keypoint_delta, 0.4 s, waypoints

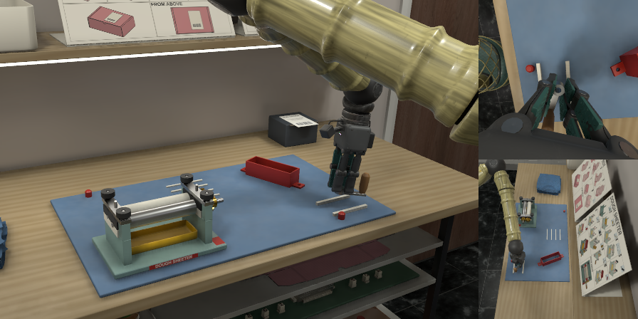R 253 496 1129, -12 99 -7, -15 5 99, 17. Base. Camera 562, 1 37 93, 100 -3 0

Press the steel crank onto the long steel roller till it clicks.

R459515478392435443381440424 B500500500
